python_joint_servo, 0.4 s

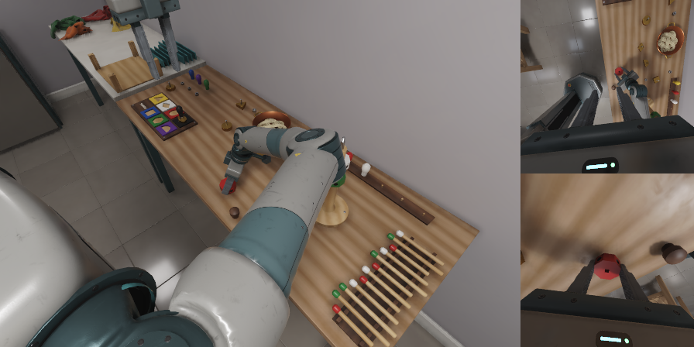R joints 79 -1 -116 65 -71 46 -50, 596 159 21, -12 35 -93, -95 -31 1, 57. L joints 128 42 -104 108 120 -93 136, 521 212 497, 0 0 -100, 95 -31 0, 44. Torso joints 762. Base. Camera 113 -325 803, 56 39 -74, 52 -85 -5
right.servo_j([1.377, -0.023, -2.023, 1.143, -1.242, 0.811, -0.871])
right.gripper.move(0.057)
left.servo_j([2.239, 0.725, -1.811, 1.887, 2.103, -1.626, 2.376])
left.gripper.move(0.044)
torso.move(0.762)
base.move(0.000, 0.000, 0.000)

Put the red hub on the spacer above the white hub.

right.servo_j([1.456, 0.026, -2.019, 1.255, -1.247, 0.813, -0.795])
right.gripper.move(0.047)
left.servo_j([2.239, 0.724, -1.811, 1.888, 2.103, -1.625, 2.377])
